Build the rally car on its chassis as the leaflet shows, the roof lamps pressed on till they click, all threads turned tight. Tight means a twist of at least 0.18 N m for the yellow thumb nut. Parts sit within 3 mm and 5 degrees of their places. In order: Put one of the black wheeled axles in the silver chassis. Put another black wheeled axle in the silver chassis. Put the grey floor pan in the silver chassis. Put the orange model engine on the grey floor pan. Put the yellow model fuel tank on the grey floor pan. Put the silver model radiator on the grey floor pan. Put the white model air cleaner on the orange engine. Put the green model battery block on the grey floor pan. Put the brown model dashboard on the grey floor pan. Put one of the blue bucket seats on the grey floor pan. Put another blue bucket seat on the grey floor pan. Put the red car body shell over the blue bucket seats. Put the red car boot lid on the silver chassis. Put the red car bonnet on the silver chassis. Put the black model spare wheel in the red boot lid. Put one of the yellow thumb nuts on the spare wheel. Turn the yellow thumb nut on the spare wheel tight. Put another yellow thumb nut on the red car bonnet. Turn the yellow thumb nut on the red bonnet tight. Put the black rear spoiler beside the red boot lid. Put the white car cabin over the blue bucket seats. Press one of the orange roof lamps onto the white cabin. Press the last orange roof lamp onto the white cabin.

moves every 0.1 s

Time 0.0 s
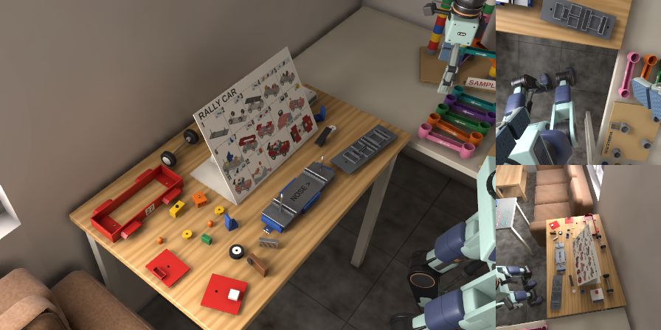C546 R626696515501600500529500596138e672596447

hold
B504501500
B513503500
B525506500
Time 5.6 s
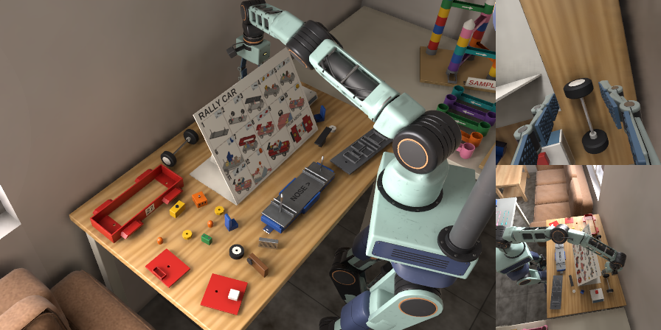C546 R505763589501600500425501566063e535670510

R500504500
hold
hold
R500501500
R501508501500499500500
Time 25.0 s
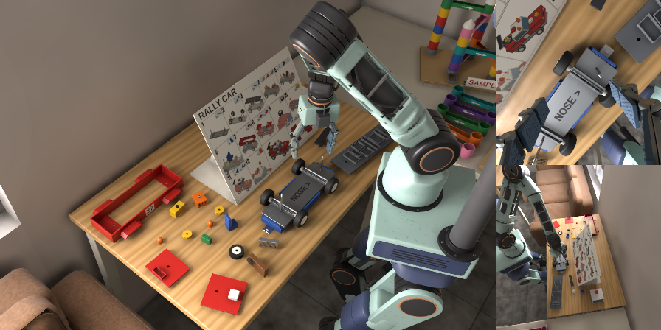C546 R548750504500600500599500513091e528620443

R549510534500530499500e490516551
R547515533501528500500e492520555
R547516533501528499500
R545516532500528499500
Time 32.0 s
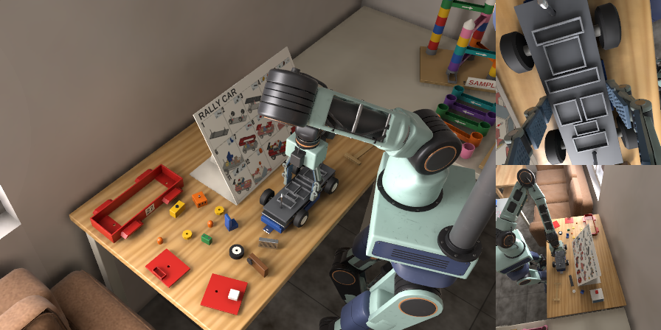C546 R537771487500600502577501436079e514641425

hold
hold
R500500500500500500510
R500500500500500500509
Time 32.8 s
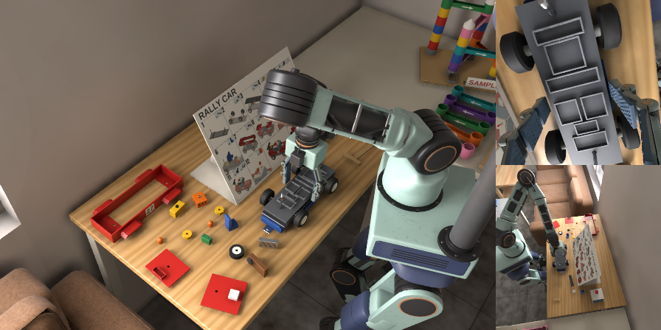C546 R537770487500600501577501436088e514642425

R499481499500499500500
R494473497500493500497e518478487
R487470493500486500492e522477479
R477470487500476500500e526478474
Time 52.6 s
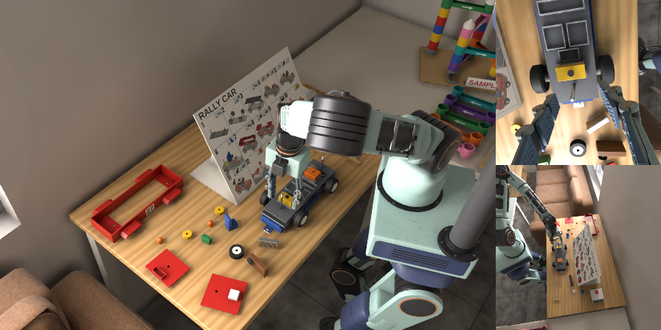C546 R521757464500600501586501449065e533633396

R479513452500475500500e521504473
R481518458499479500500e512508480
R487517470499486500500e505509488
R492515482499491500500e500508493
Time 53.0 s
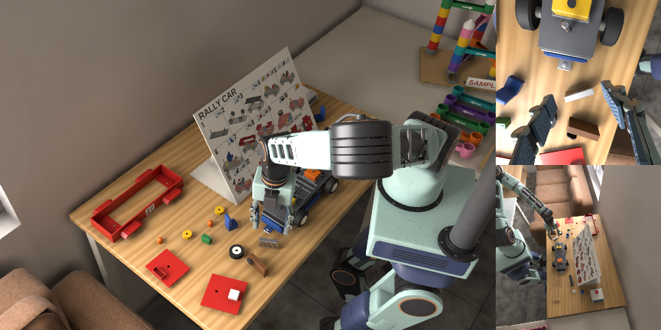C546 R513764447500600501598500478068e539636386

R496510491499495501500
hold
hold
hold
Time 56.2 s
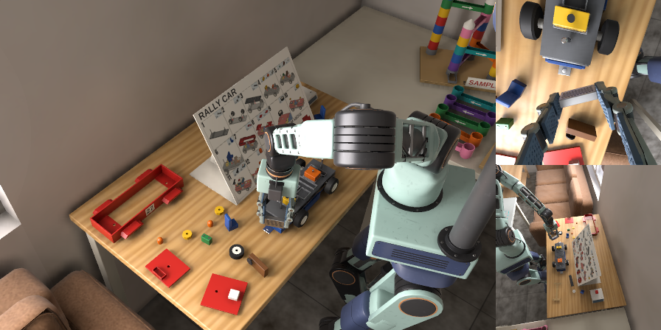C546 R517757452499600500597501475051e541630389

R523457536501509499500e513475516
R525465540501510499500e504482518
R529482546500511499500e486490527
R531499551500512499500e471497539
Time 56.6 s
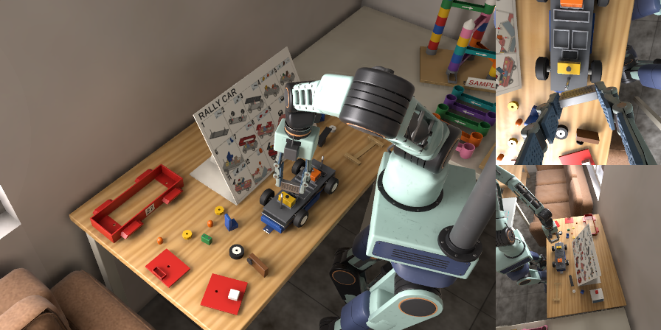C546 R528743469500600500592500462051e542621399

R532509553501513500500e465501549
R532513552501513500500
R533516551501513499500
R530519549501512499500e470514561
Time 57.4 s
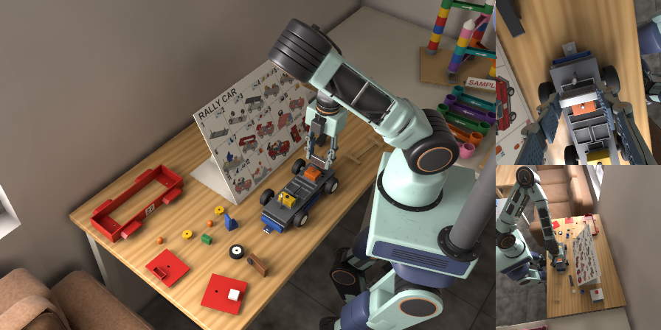C546 R551759503500600500577500436051e519630445

R500508500
hold
R500500500
hold
hold
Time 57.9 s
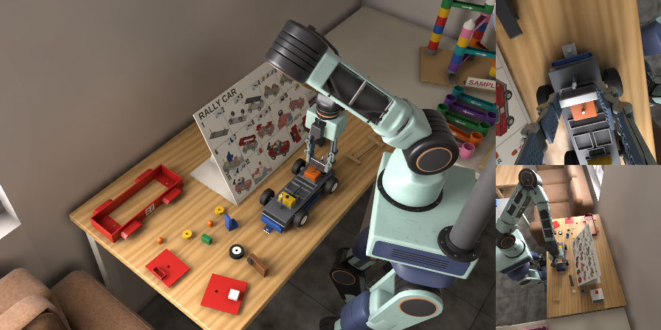C546 R551761503500600501577500436051e519632446

R500504500
R499508499
R499510500
R500508500
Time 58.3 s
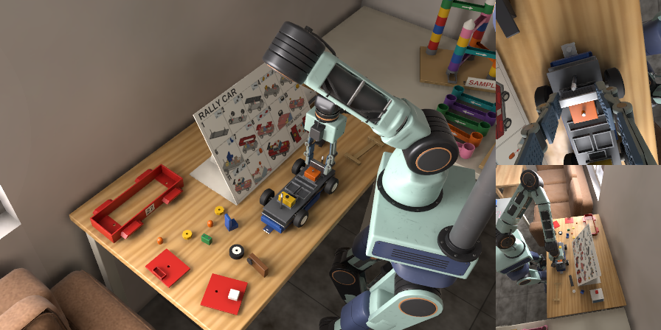C546 R551764503500600501576500436051e517633448

R500505500
hold
hold
R500500500501500500510
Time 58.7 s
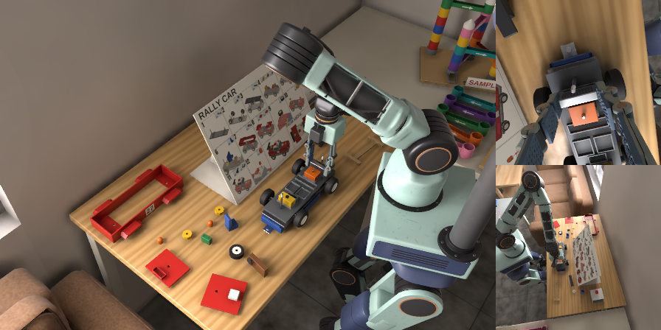C546 R551765503500600501577500436051e517634448

R500500500501500500509
R500501500500500500500
hold
R500495500
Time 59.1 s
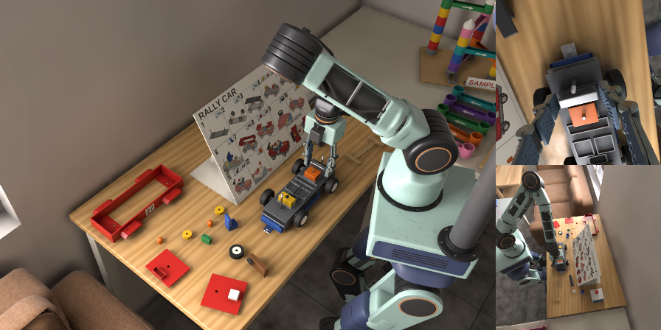C546 R551765503500600501577500436060e517634448

R500486500
R501478504
R504471511500499500500e510486493
R508473524500498499491
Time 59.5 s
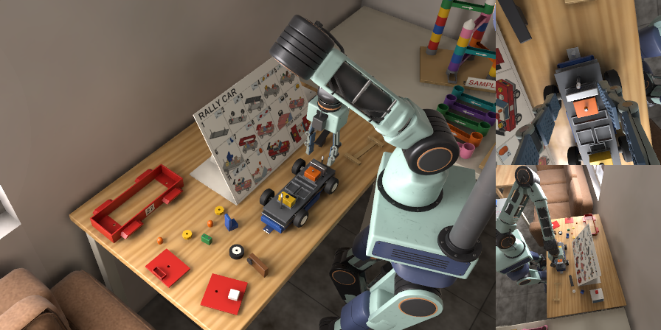C546 R552754506500600501577501436060e521629445

R512481539500497499500
R516493550499497500488
R518506554499496500500e498517556
R518514554500496500495e499524557
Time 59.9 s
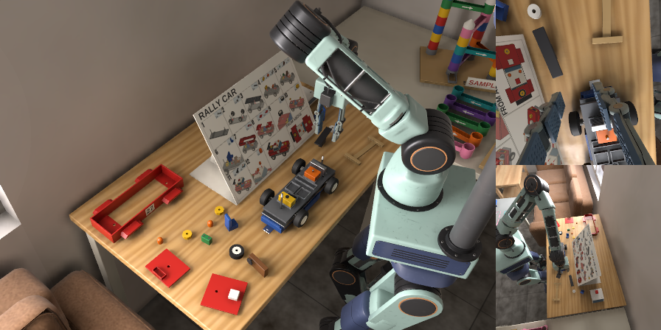C546 R560753527501600500580499441043e522631463

R517517553501496500500e503525553
R518517553501496500500e508525551
R517518552501496500500e511526549
R515519547501497500500e512525542
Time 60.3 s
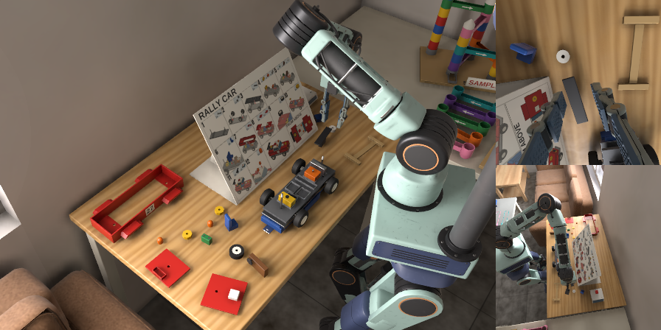C546 R568761550501600499584499445040e525643486

R512519538501498501500e511523534
R508518527501498501500
R504515515
R501510506
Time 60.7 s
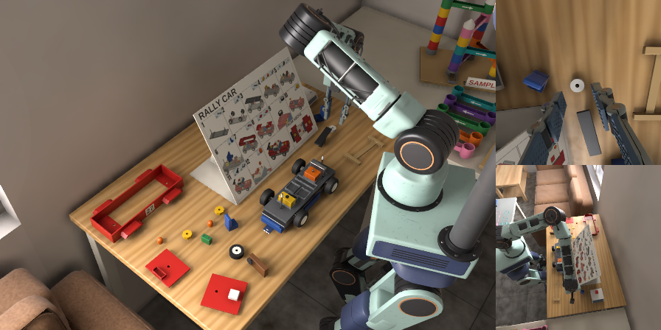C546 R572768560501600499585499447040e529652498

R500504502
hold
hold
hold
R499506500500498500500
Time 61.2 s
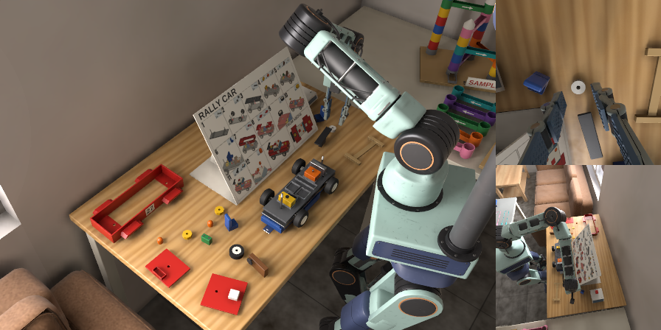C546 R572768560501600500585500447040e529652498

R499514500500496499500
R500519500
R500519500501499500500
R500516500
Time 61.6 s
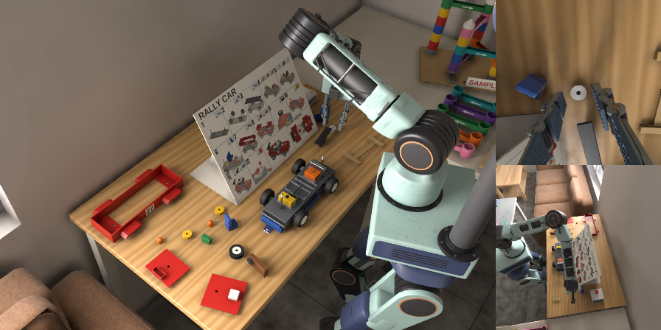C546 R571776560501600500587499451040e529656500

R500510500
R500505500
hold
hold
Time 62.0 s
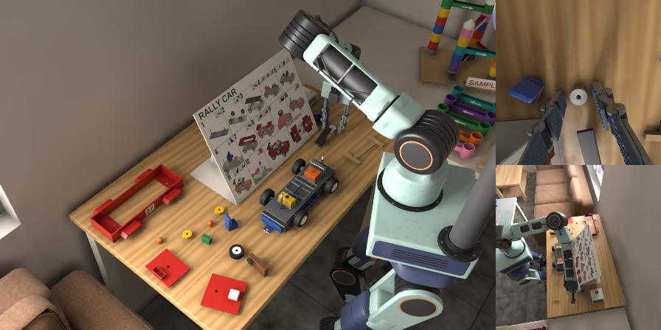C546 R571778560501600501587499451040e529658501

R500499500500500500478
hold
hold
hold
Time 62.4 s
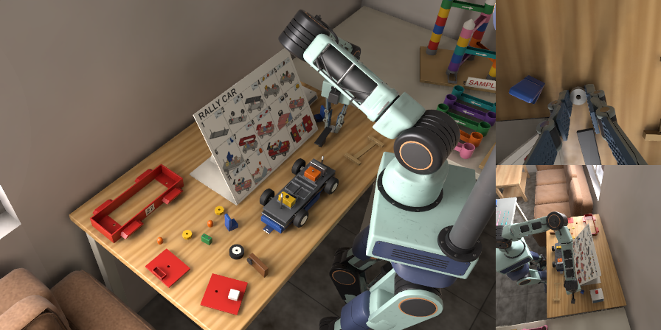C546 R571778560501600501587499451022e529657501

hold
hold
R500500500500500500495
hold
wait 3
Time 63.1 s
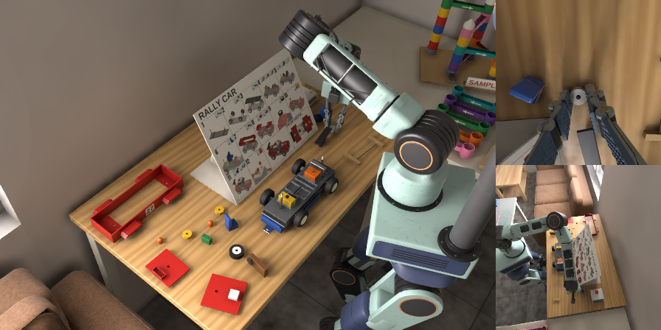C546 R571778560501600501587499451022e529657501

R500492500
R499482498e498491493
R497470493e496482486
R494463486500501500500e494475478
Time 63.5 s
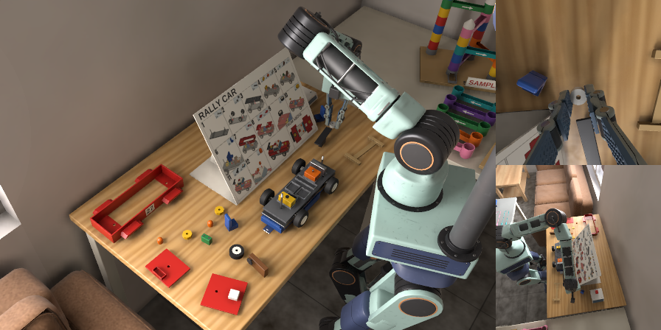C546 R571771559501600501587500451022e529653497

R490460474499503500500e492469468
R487464464499503500500e490469461
R483471455499504500500e489470454
R481480449499504500500e489474450
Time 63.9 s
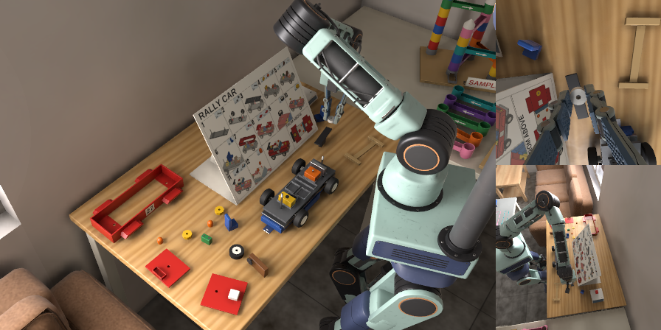C546 R565755544500600501584500446022e524639481

R481485448499504499500e492478448
R481485448499505499500e495479446
R481485447499505500500e499481443
R481487447499504500500e502484442
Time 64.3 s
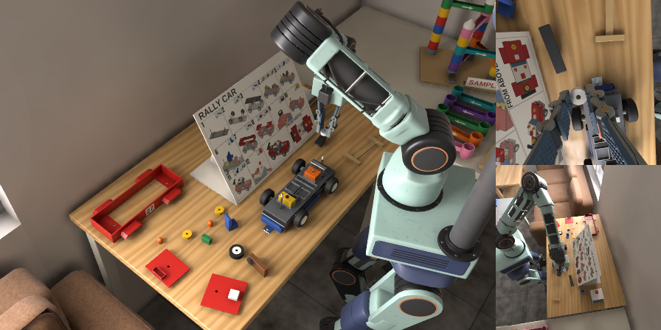C546 R556748522501600502580501441022e522629456

R482496449499504500500e503490447
R483507452499505500500e502496455
R486517462499504500500e499503471
R490522474
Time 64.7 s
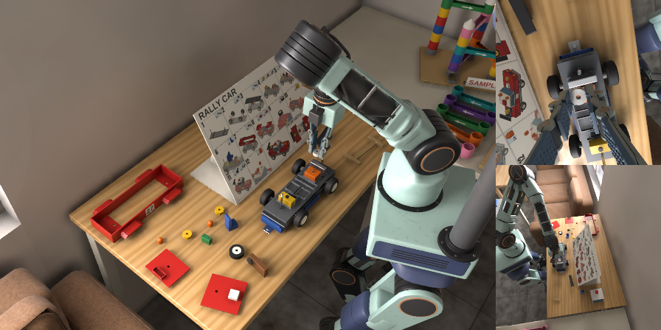C546 R548750502501600501577500436022e522627436

R494521485499501500500
R498515493
R500508498
hold
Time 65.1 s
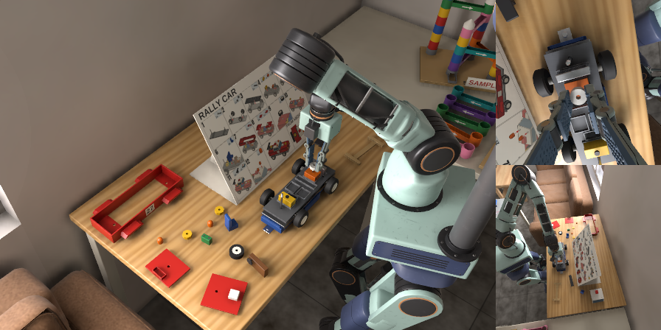C546 R547757498501600501576500435022e520630436

hold
hold
R499503500501500500500
R499507500
R500508499
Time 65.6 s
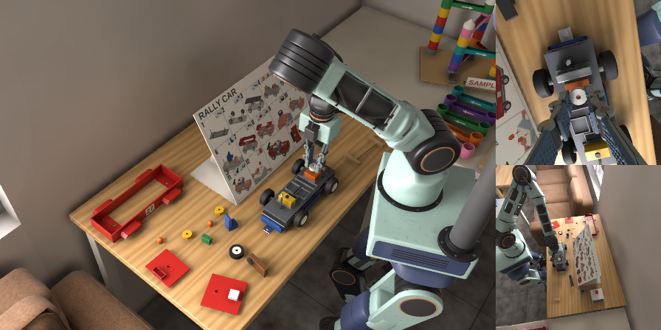C546 R546758498501600501576500435022e519630436

R500507500
R500506500
R500506501
hold
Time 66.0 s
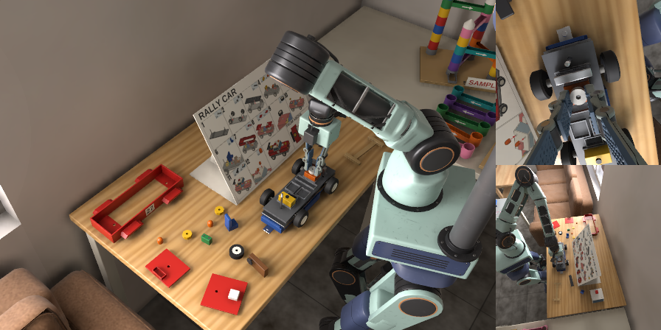C546 R546762498501600501576500435022e518632438

R500501500
hold
hold
R500500500500500500510
hold
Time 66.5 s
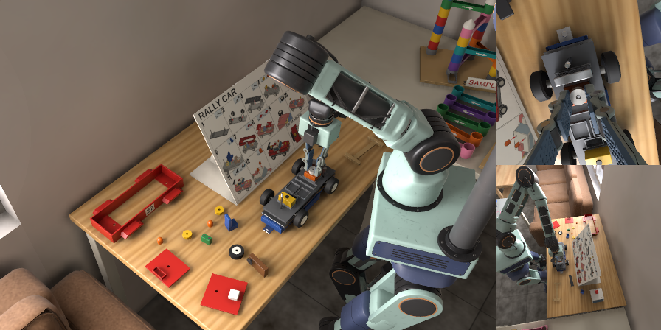C546 R547762498501600502576500435022e518632438

hold
hold
R500496500
R499487499
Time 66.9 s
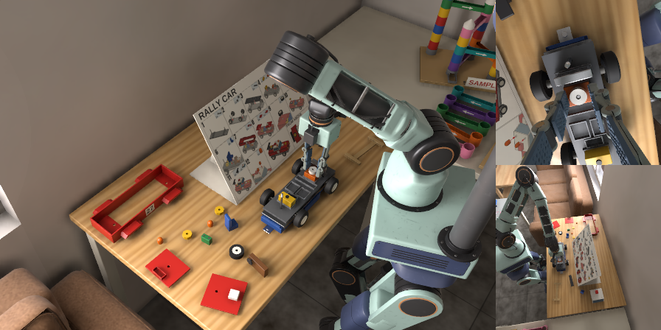C546 R547761498501600502576500435032e518632438

R492480494e510489480
R479478487500499500500e513489466
R467480478500498500505e516492457
R458482472500498500500e517496452
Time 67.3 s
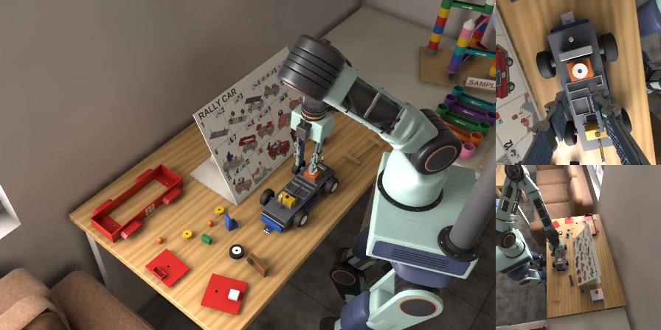C546 R538752492500600502577501436032e524627425

R454485468500498500507e517501454
R453488468499498500500e515504460
R453493468499498500503e511507467
R453500468499497500500e505511474
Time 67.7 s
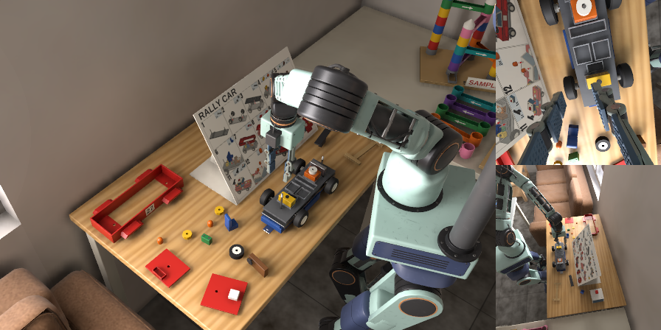C546 R517747479501600502579500438042e530629406

R452509468e500515479
R454515469500498501500e496518483
R454518469499498501500e494520485
R454519469499498501500e492522488
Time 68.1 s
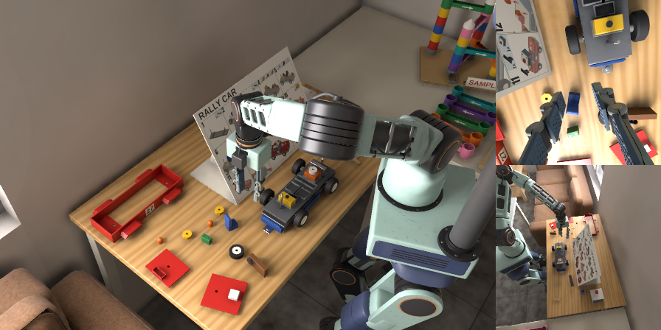C546 R497752466501600501581500441042e529637397

R454521470499497501500e491523490
R457521471e491523492
R461522474500498502500
R469521480
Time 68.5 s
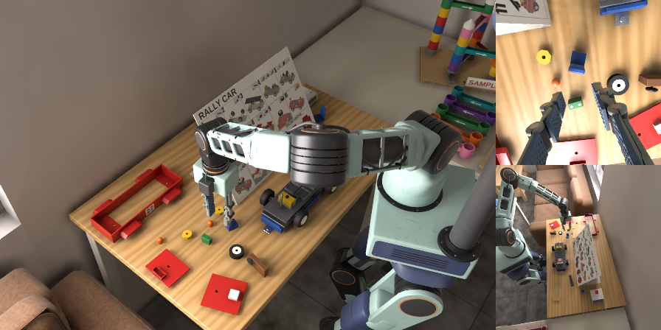C546 R477761454501600502583500444042e525648393

R478519486499499501500
R487515492
R494509497
R498504499
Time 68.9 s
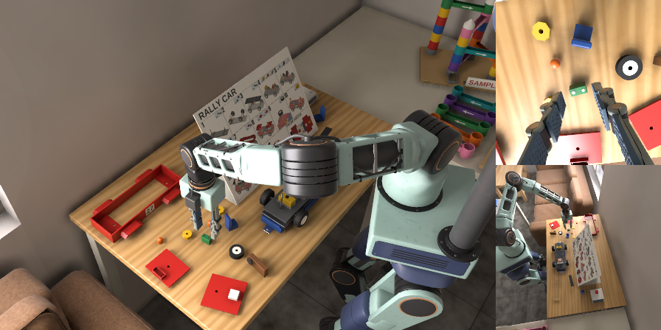C546 R471768449501600501583500445042e522653393

hold
hold
hold
hold
R500506500
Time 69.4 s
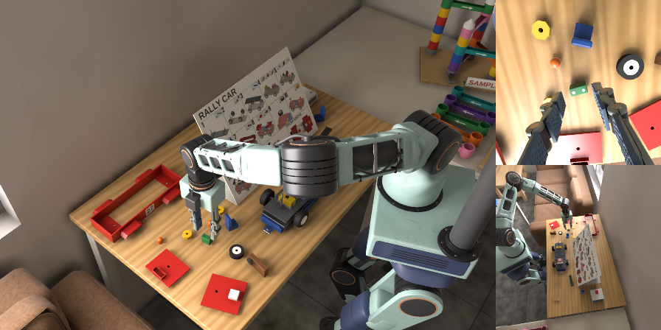C546 R471768449500600501583500445042e522653393

R500512501
R500515501
R500515500e496511499
R500512500
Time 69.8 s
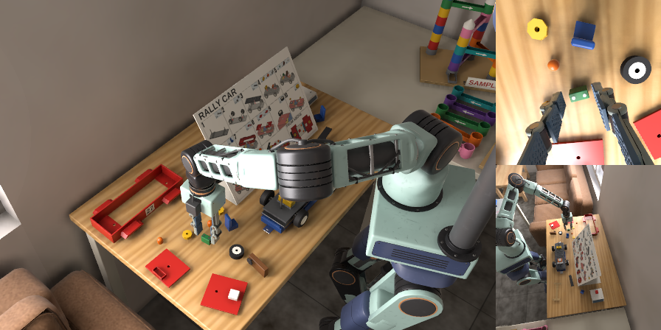C546 R471774450500600501584500445042e520657394

R500509500
R500504500
hold
R500500500500500500480
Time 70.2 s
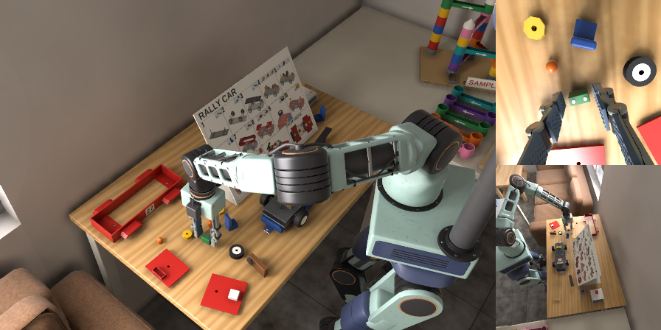C546 R470776450500600501583500445042e519658394

hold
hold
hold
hold
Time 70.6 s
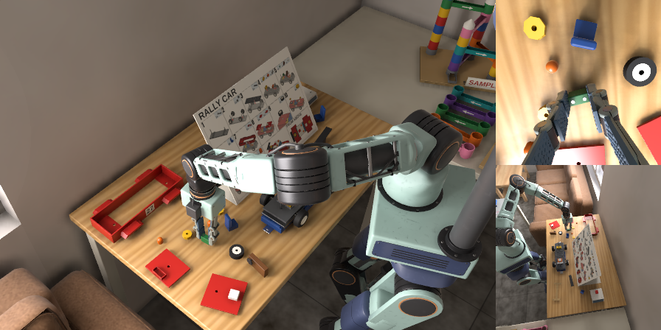C546 R470776450500600501583500445027e519658394

hold
R500500500500500500493
hold
hold
R500500500500500500504
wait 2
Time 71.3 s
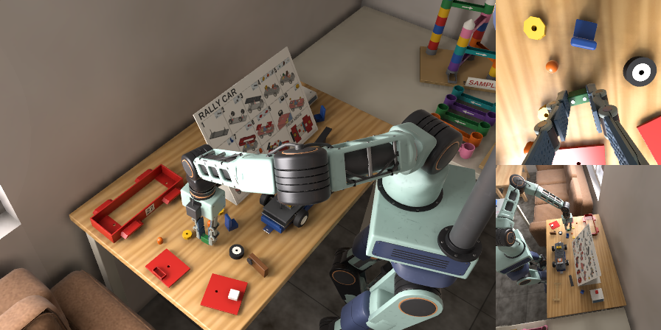C546 R470776450500600501583500445027e519658394

R501491500
R503481501
R511471506
R521465511500501500500e514474497
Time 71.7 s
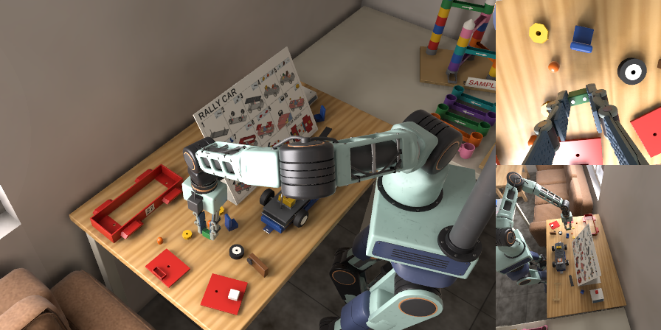C546 R473769451500600501583501445027e522653394

R531462516500502500500e517470498
R537464519e518469501
R543471523500502499500e516471505
R547477525500503498500e513475507
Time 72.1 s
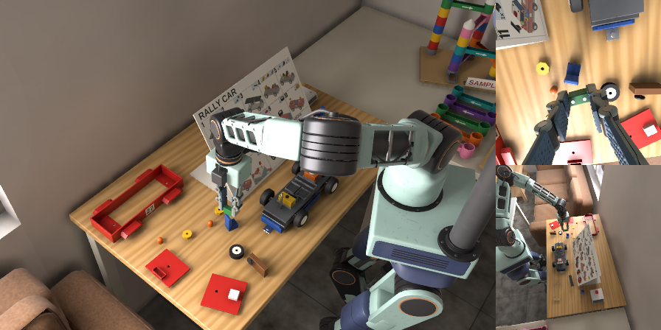C546 R489754458499600501582501442027e530639394

R548479526500503498500e512476509
R549480526501503499500e513477510
R549483527501503499500e511479512
R549488527500503499500e506482515
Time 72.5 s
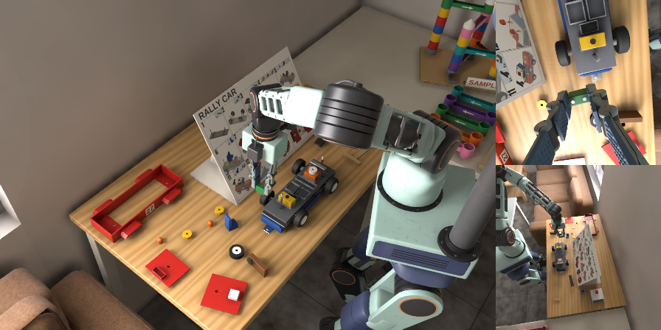C546 R511745469499600500579501439027e535628399

R545506525500503499500
R541524521
R529532516501501499500
R518531510501501499500
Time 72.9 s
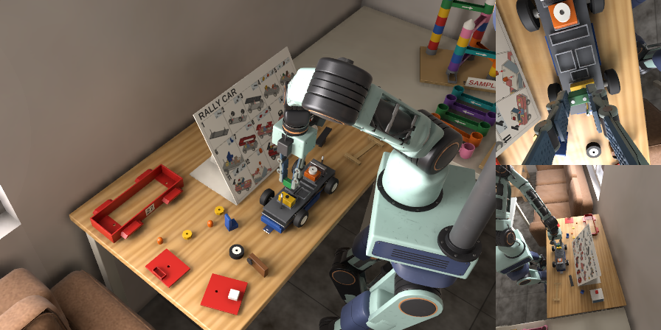C546 R528753477500600500577500436027e530626410

R509525505
R503517501500501500500e487512506
R501508500
hold
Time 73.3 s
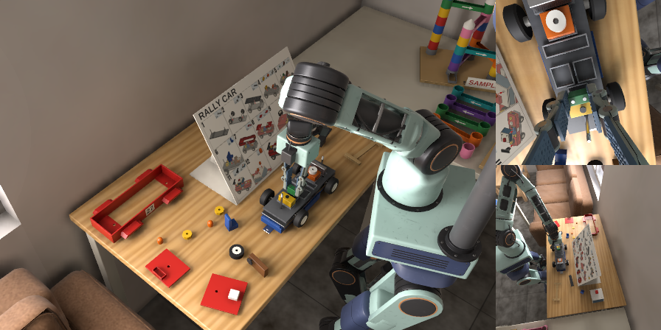C546 R530761479500600500576500435027e524631414

hold
hold
R500505500
R500509500
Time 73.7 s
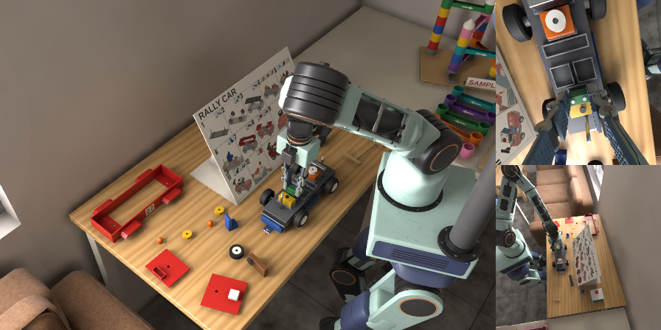C546 R530761479500600500576500435027e524631415

R500509500
R500507500501500500500
R500506500
R500505500
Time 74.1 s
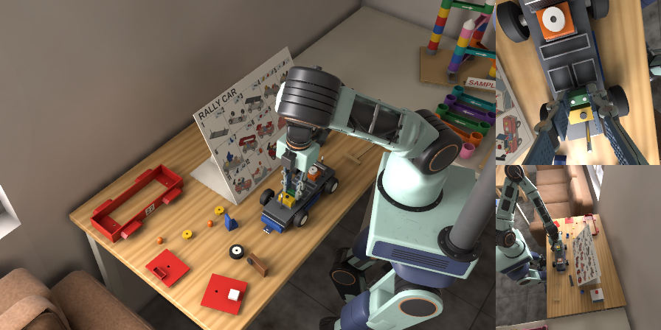C546 R530765479501600501576500435027e521634415

R500503500
hold
hold
R500501500500500500510
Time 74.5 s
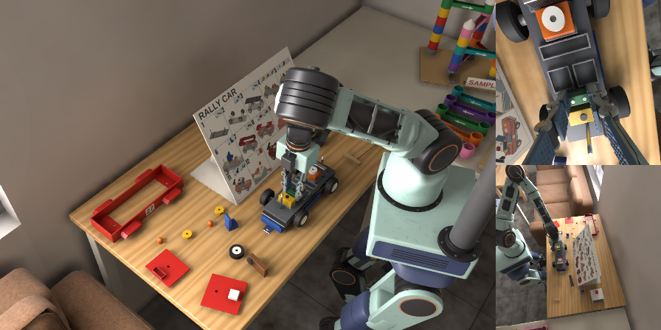C546 R530766479500600501576500436027e521634416

R500501500500500500507
hold
hold
R500495500
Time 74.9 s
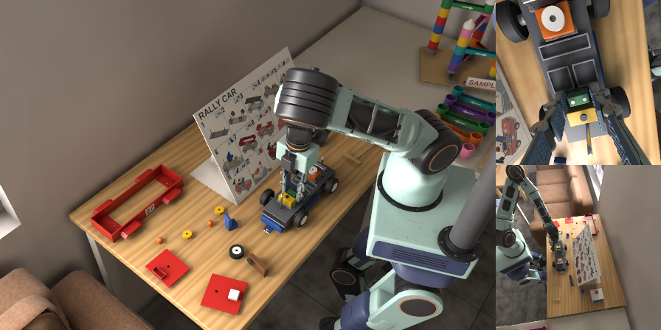C546 R530766479501600501576500436034e521634416

R499486500
R498476497500500500504e517484489
R496469491500501500500e525481480
R491465481500502500516e534480470
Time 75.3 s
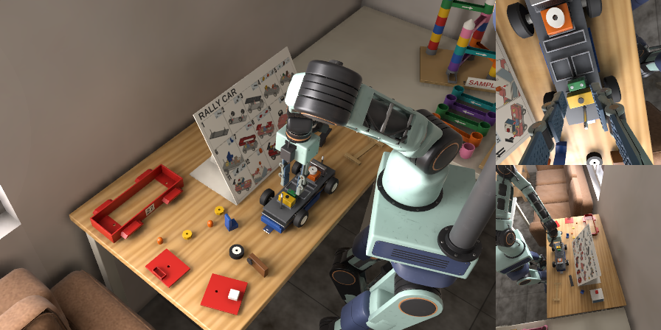C546 R529754476500600501576501435040e528628411

R485464469500503500500e542484460
R480475458500504499523e540494456
R477493450500504499500e532505458
R475508448500505500521e523514463
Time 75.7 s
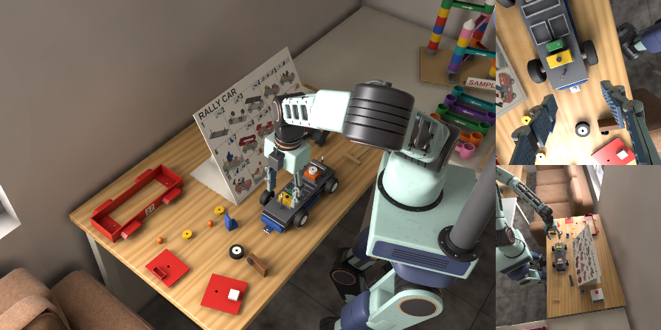C546 R520747458501600501572501430069e544624392

R475517448499505501500e517518468
R477521450499505501500e512519473
R477523451499505500500e509520476
R480524456499504500500e505519481
